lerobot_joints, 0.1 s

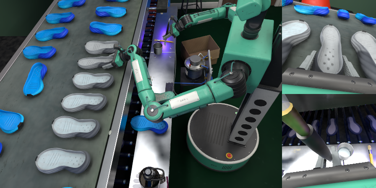R joints 34 65 -42 123 43 -51 33, 602 -285 901, 74 30 -61, 39 -92 2, 15. L joints 70 34 -60 96 14 -81 -116, 800 231 1057, 88 24 -40, 26 -96 0, 70. Torso joints 571. Base. Camera 151 981 1920, 32 -53 -78, -92 -38 -11
{"right_j1.pos": 34.2, "right_j2.pos": 64.8, "right_j3.pos": -41.7, "right_j4.pos": 123.5, "right_j5.pos": 43.3, "right_j6.pos": -50.7, "right_j7.pos": 32.8, "right_grip.pos": 13, "left_j1.pos": 70.4, "left_j2.pos": 33.9, "left_j3.pos": -60.3, "left_j4.pos": 95.7, "left_j5.pos": 14.0, "left_j6.pos": -80.7, "left_j7.pos": -115.7, "left_grip.pos": 64, "t1.pos": 571.3, "forward.pos": 0.0, "left.pos": 0.0, "turn_left.pos": 0.0}

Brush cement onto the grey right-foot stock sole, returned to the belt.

{"right_j1.pos": 34.2, "right_j2.pos": 64.9, "right_j3.pos": -41.7, "right_j4.pos": 123.6, "right_j5.pos": 43.3, "right_j6.pos": -50.8, "right_j7.pos": 32.8, "right_grip.pos": 0, "left_j1.pos": 70.7, "left_j2.pos": 34.4, "left_j3.pos": -59.8, "left_j4.pos": 97.2, "left_j5.pos": 14.7, "left_j6.pos": -81.5, "left_j7.pos": -115.8, "left_grip.pos": 60, "t1.pos": 571.3, "forward.pos": 0.0, "left.pos": 0.0, "turn_left.pos": 0.0}
